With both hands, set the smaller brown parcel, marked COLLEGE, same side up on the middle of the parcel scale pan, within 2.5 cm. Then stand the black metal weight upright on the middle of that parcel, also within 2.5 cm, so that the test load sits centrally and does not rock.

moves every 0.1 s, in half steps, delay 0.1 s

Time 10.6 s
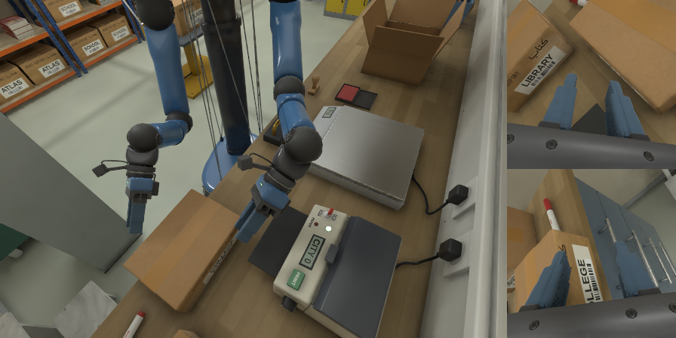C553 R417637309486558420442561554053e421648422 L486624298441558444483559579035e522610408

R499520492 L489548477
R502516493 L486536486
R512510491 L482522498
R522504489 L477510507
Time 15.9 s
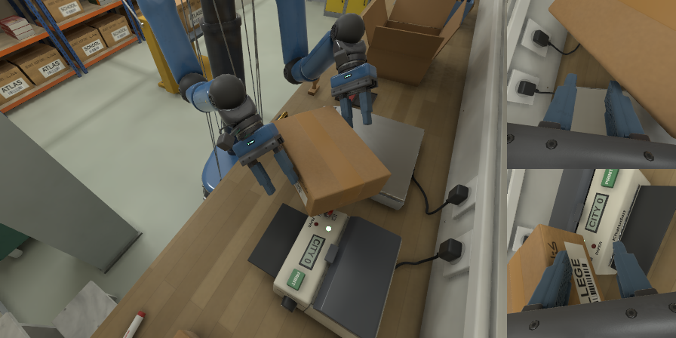C553 R514607319550559437420559492049e447608418 L561601359510560421429560537035e535622459

R627488570502458493500 L550488566491470506500
R626488573502460495500 L551490564491472506500
R624490574500460496500 L550490562491474506500
R621494577502462495500 L553494559491476504500
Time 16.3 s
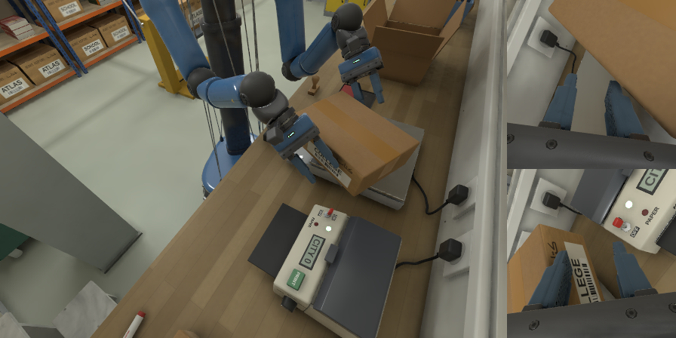C553 R537607328563559449424559475049e456603417 L574601377527560425423560521035e534625469

R616498581502464495500 L554500556491478504500
R610510583502468495500 L553512552491482504500
R604526584502470495500 L553526548491484504500
R588546577503476497500 L547544537490488502500
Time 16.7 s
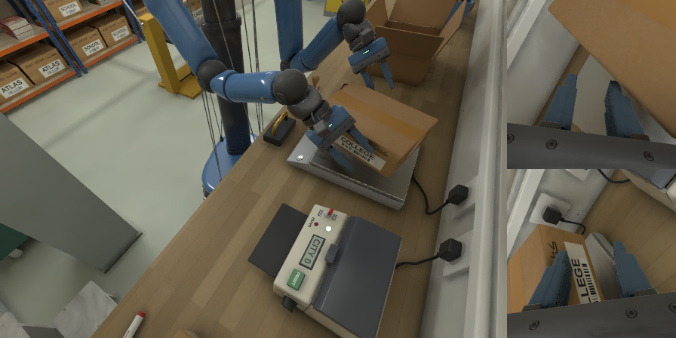C553 R560609338570558460429559462049e465598417 L588603393539560430420560508035e532626478

R568558568503482497500 L537560522
R543560554 L519560505
R523554542 L505550491
R514540535 L496536484
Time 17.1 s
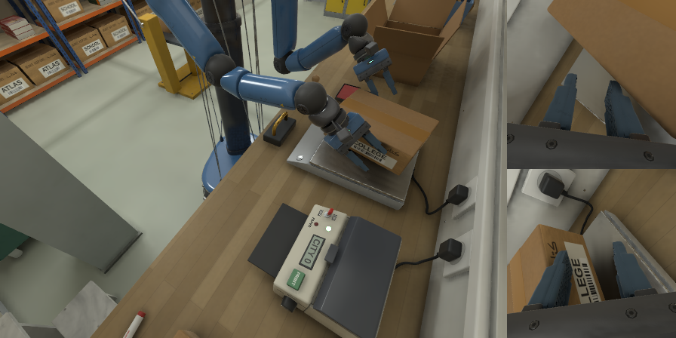C553 R572622346572558463431559458049e470596420 L598617402543560432420560503035e526628487

R511530534 L493524483
R511516532 L493512483
R511508532 L493504483
R511506532
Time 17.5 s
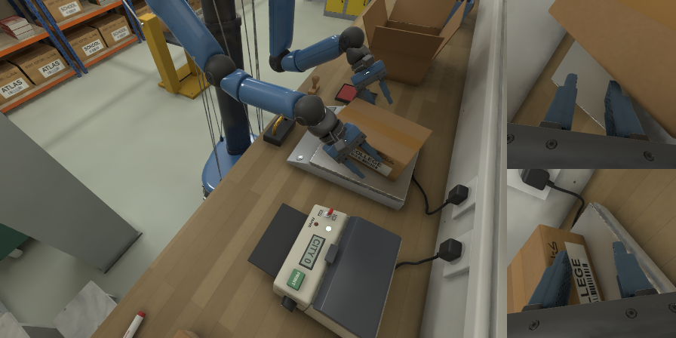C553 R573630346573558464432560458049e470597421 L598624402543560432420561503034e522627491

hold
hold
R507506519 L499502496
R504504505 L502500510
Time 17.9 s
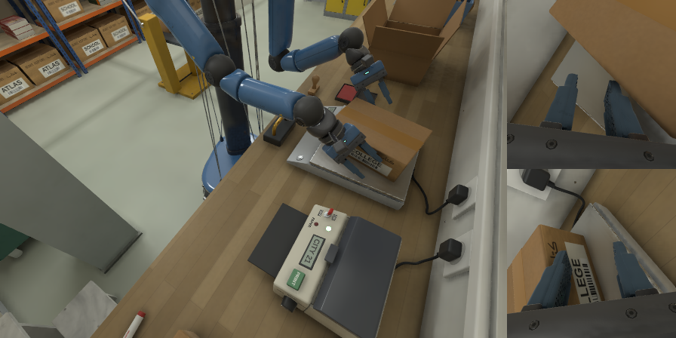C553 R573630346574557464432561458050e470597421 L598624402543559431420560502033e522627491

R495502493 L509500518
R481500486 L518498523
R470490499504498499500 L513494521
R461486522507500497500 L500488515500498500500
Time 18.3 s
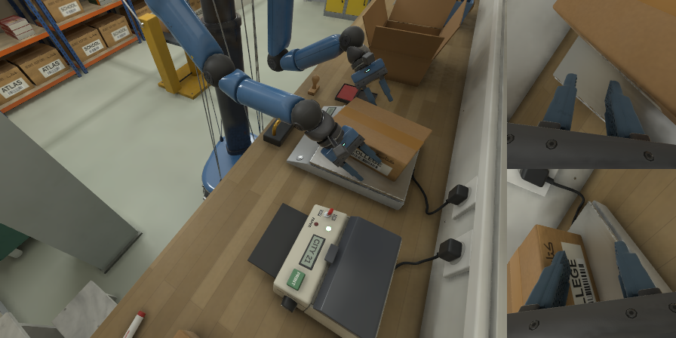C553 R571630345575558468434561456053e469596419 L600624406542558430420560501035e520627492

R456482537509504496500 L492484512
R453478540509506496500 L491482514500498500500
R449478546513506495500 L493482516500496500500
R444478550517508493500 L498480516500496500500
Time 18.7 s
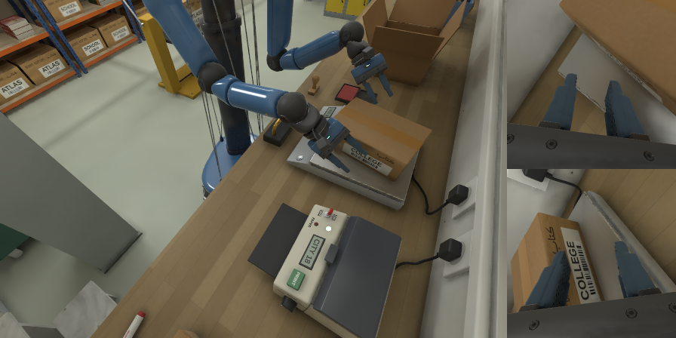C553 R562626352576558470435565461053e461605424 L599621409543558430420560500035e520627493

R437476557523512493500 L502476516500496500500
R430474567527514492481 L507470517500496500500
R425474573529516491500 L513470516500496500500
R424478575530516490500 L519470514500494500500
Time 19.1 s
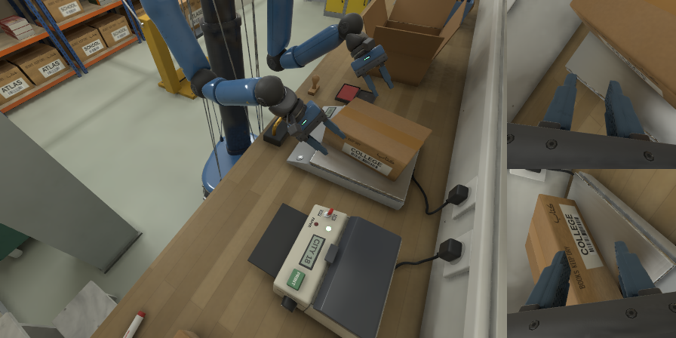C553 R548621364577558473436574478053e451615433 L600616413545558432420560498035e520627492

R427486576531516492500 L523474510500494500500
R429494575531516492500 L525476509500494500500
R427504576531514492500 L529478508500494500500
R427510576529514493500 L528478506500496500500
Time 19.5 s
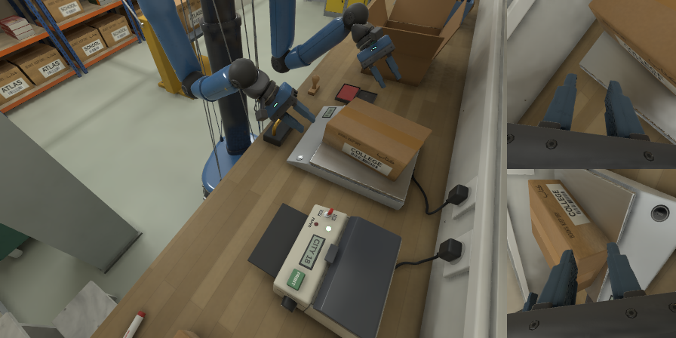C553 R532618381577559476440580503034e438623445 L604610415548558434420559494035e525628488

R427518576526514494500 L530480505500496500500
R427524576524512495500 L530480505500496500500
R429528575520510496500 L531482503500496500500
R433530570514508497500 L531484503
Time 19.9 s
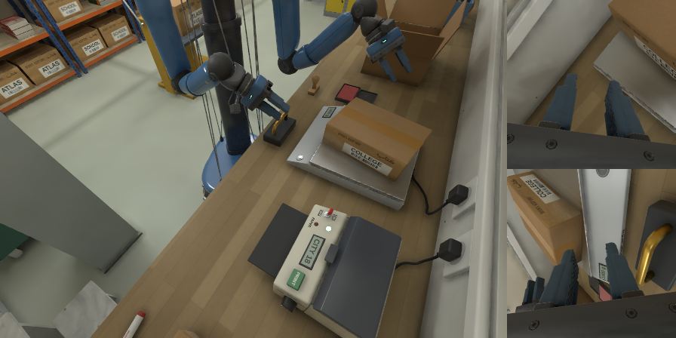C553 R516621398578559480446580525034e423627460 L611606416550558435420559492035e532627484

R447526556508504499500 L524486501
R463518538 L515490500
R481508518
L502498499
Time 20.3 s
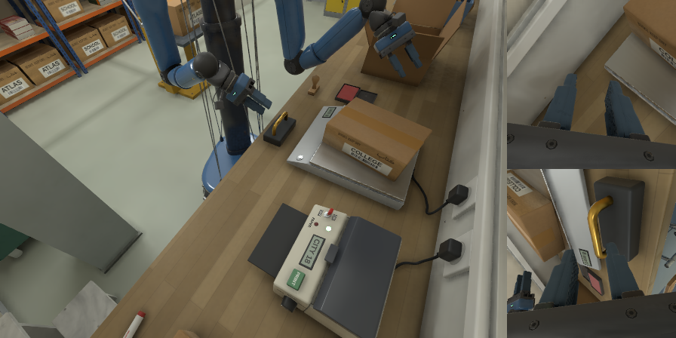C553 R504627410578559481448579532034e410627475 L616603417550558435420559491035e538626482

hold
hold
R518514497
R536528492
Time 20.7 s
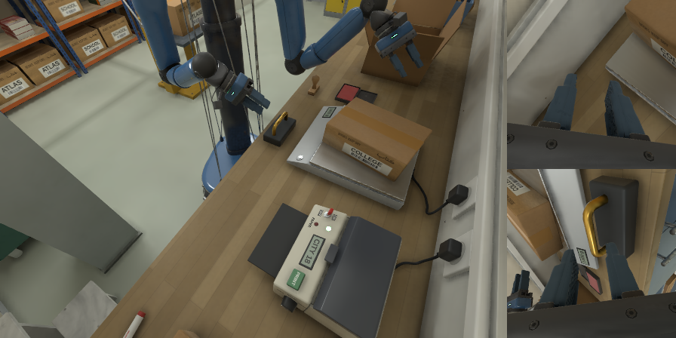C553 R504627411578559481448579532034e410627476 L616603416550558436420559491035e538626481

R549536489
R555540487
R549538489
R539530491500502500466
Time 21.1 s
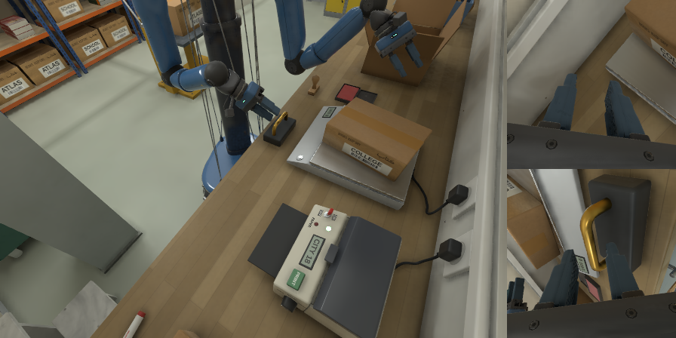C553 R514635408578560481448579532034e413627471 L616603417550558436420559491035e538626481

R523516493
R508506499
hold
hold
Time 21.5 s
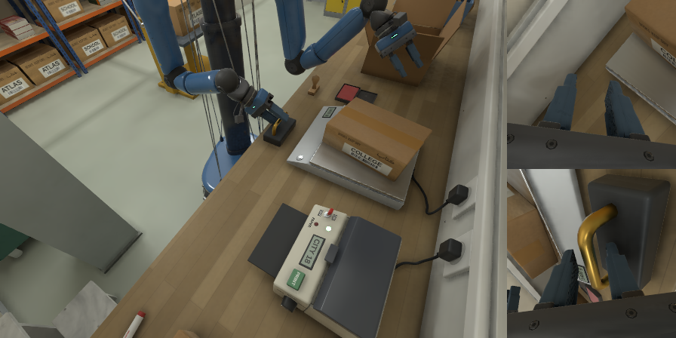C553 R519639407578560480448579532034e415627468 L616603416550558436420559491035e538626481

hold
hold
R500492500
R500484500
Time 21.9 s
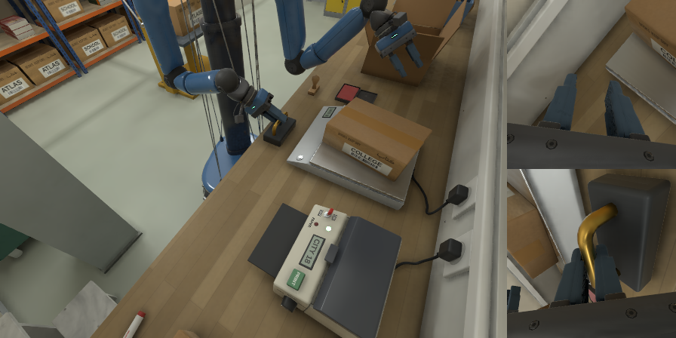C553 R519639407578560480448579533014e415627468 L616603417550558436420559491035e538626481

R500466500
R500446500
R500430500
R495426504 L500498504
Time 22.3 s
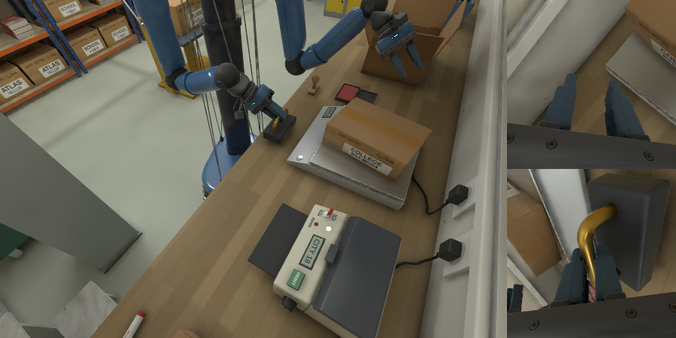C553 R519634407577561481446578533014e417628467 L617603416550558436420559491035e538626481

R495446504
hold
hold
hold
